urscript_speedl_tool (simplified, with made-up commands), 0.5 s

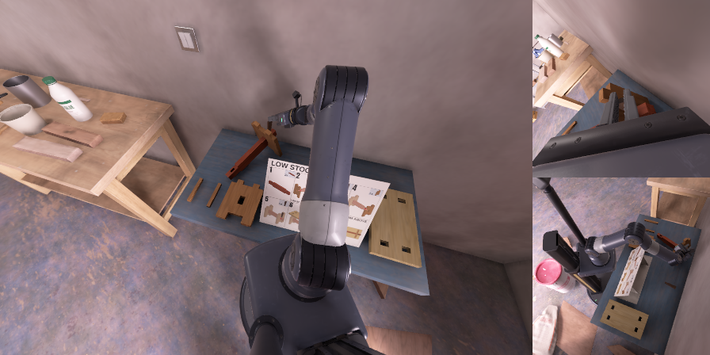R 28 590 722, -69 50 52, 69 26 67, 12. Base. Camera 806, 0 83 55, 100 0 0

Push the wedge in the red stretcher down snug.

speedl(in_tool([-0.040, -0.027, 0.023, -0.06, 0.00, -0.09]), a=5)
rq_move(228)
set_base([0.000, 0.000, 0.000])
